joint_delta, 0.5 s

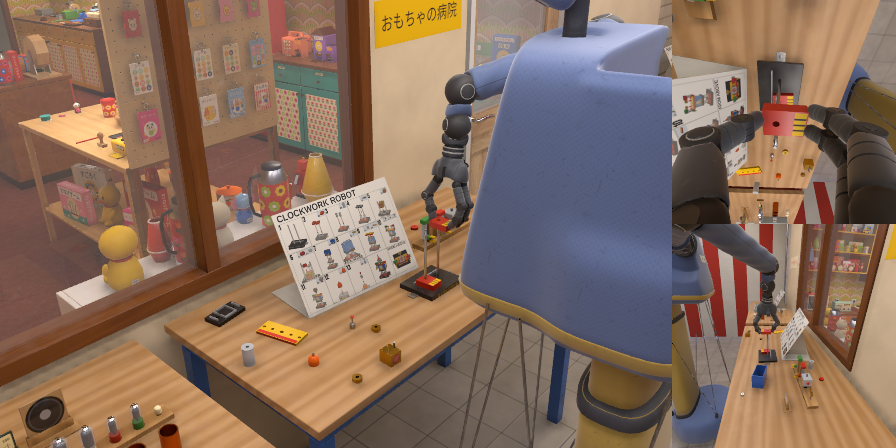R joints 97 73 -113 130 -65 -2 -32, 518 -361 209, 1 22 -98, -100 8 1, 54, tips 0 -37 176, 15 39 178, -15 39 178. Torso joints 876. Base. Camera -387 1111 1000, 60 -68 -42, -76 -65 -5

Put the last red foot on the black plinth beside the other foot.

R487498497495511490493485t500521494i500482496m500480496 B500500500
